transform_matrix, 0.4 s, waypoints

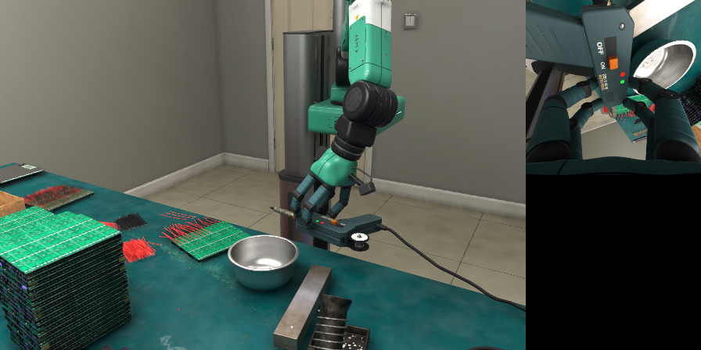R 185 -505 101, -39 -13 -91, -23 -95 23, 34, tips 18 -26 146, 18 24 146, -18 22 146, -18 -22 146. Camera 560 -1223 478, -53 78 -33, 83 56 -3
matrix: 0.892 -0.232 -0.389 0.185 -0.301 -0.945 -0.126 -0.505 -0.338 0.229 -0.913 0.101; gripper: 0.034; thumb: 0.018 -0.026 0.146; index: 0.018 0.024 0.146; middle: -0.018 0.022 0.146; ring: -0.018 -0.022 0.146

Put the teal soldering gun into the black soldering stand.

matrix: 0.982 -0.189 -0.014 0.227 -0.189 -0.971 -0.145 -0.547 0.013 0.145 -0.989 0.163; gripper: 0.020; thumb: 0.018 -0.002 0.137; index: 0.018 -0.008 0.131; middle: -0.018 -0.011 0.131; ring: -0.018 0.013 0.129
